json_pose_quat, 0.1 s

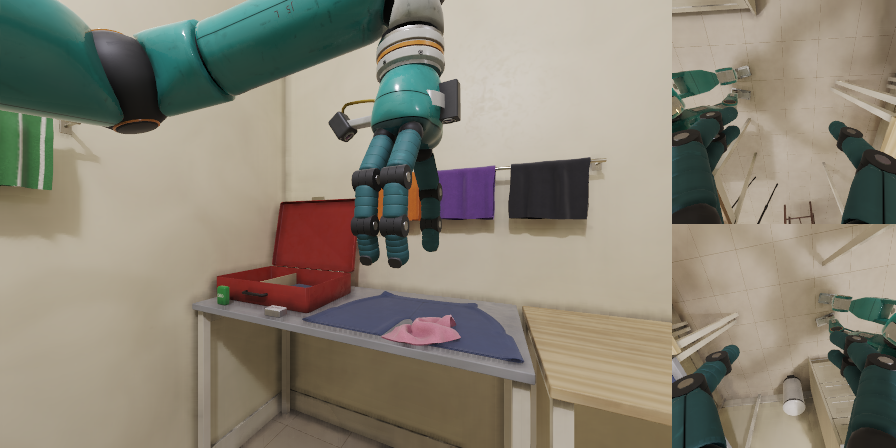R 434 -149 1097, 0 0 -100, -100 1 0, 100, tips 0 -59 145, 12 58 147, -12 58 147. L 436 142 1094, 0 -1 -100, 100 0 0, 101, tips 0 60 145, 12 -58 146, -12 -58 147. Base. Head 34 0. Camera 183 50 1109, 82 57 0, 57 -82 0
{"right": {"position": [0.434, -0.149, 1.097], "rotation": [0.002, -0.705, 0.709, 0.000], "gripper": 0.100, "thumb": [0.000, -0.059, 0.145], "index": [0.012, 0.058, 0.147], "middle": [-0.012, 0.058, 0.147]}, "left": {"position": [0.436, 0.142, 1.094], "rotation": [0.003, 0.708, 0.707, -0.002], "gripper": 0.101, "thumb": [0.000, 0.060, 0.145], "index": [0.012, -0.058, 0.146], "middle": [-0.012, -0.058, 0.147]}, "base": [0.000, 0.000, 0.000], "head": [0.601, 0.000]}

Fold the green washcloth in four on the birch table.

{"right": {"rotation": [0.003, -0.705, 0.709, -0.001], "thumb": [0.000, -0.059, 0.146], "middle": [-0.012, 0.058, 0.146]}, "left": {"position": [0.436, 0.143, 1.094], "thumb": [0.000, 0.059, 0.145]}, "base": [0.011, 0.006, 0.124]}
